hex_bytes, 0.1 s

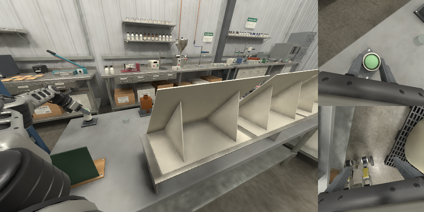R 430 138 33, 0 100 0, 80 0 -61, 110. L -474 357 593, 30 81 50, 85 0 -52, 41. Base. Camera 443, 0 47 88, 100 0 0

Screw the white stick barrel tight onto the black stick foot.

8008008008008008000008018037FA80580C805751800800800
